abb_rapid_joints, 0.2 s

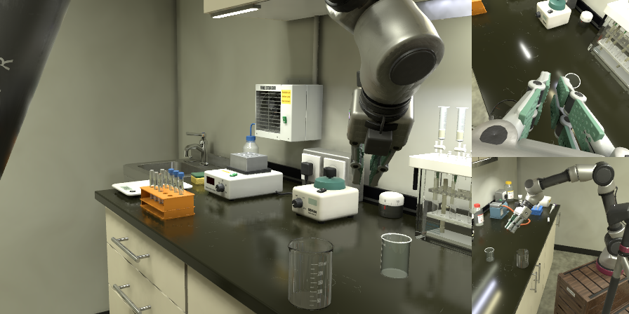R joints -51 16 96 47 44 114, 593 453 220, -8 70 -71, 100 3 -9, 13. Camera 554 -319 353, -22 96 -16, 98 22 0
MoveAbsJ [-51.0,16.2,95.8,46.8,43.9,113.6], vmax, fine, tool0;
g_MoveTo 13.4;

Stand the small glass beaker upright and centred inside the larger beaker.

MoveAbsJ [-50.3,21.5,94.0,47.5,37.3,112.4], vmax, fine, tool0;
